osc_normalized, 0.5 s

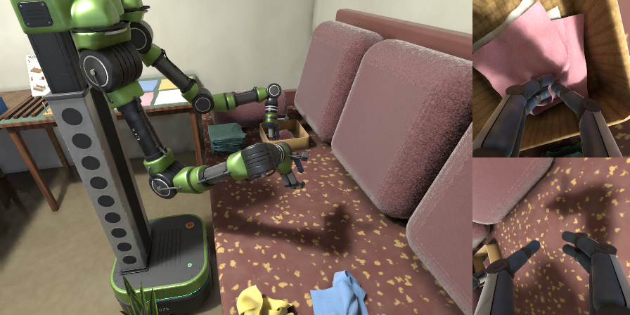R 593 -347 896, 57 17 -81, -35 -83 -42, 34, tips 0 -26 146, 12 25 147, -12 25 147. L 650 182 733, 15 0 -99, -51 -86 -8, 0, tips 0 8 146, 12 -5 148, -12 -6 147. Base. Camera 322 -1043 1454, 9 83 -55, 99 -14 -5

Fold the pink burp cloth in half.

[0.000, 0.000, 0.000, 0.000, 0.000, 0.000, 0.46, 0.000, 0.000, 0.000, 0.000, 0.000, 0.000, 0.000, 0.000, 0.000, 0.019, 0.013, 0.084, -0.011, -0.016, 0.041, 1.00, 0.000, -0.121, -0.075, 0.000, 0.100, -0.059, 0.000, 0.099, -0.056, 0.000, 0.000, 0.000]
